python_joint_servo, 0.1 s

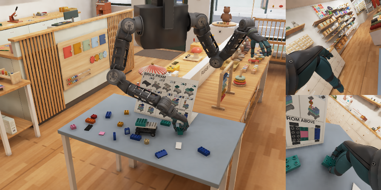R joints 17 25 -52 84 57 -50 -47, 400 -36 27, -4 0 -100, 21 98 -1, 26, tips 15 25 124, 23 66 125, 6 66 125, -10 40 62. L joints 2 26 36 134 44 -90 -4, 448 437 466, 34 -1 -94, -94 0 -34, 96, tips 15 12 123, 21 -106 124, 4 -106 125, -13 -107 122. Torso joints 521. Base. Camera 1733 -706 959, -86 28 -42, 32 95 -2
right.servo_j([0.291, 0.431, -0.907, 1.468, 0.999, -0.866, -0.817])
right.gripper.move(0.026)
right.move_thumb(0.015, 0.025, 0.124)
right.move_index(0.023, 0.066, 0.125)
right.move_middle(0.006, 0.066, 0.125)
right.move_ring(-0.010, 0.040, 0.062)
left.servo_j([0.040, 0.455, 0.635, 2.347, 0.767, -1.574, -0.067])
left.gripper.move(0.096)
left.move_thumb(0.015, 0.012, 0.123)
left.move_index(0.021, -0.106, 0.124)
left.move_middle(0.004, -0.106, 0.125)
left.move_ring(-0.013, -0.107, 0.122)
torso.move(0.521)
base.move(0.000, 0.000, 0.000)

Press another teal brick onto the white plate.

right.servo_j([0.333, 0.465, -0.911, 1.511, 1.103, -0.959, -0.912])
right.gripper.move(0.011)
right.move_thumb(0.019, 0.058, 0.112)
right.move_index(0.022, 0.049, 0.120)
right.move_middle(0.005, 0.050, 0.118)
right.move_ring(-0.010, 0.040, 0.059)
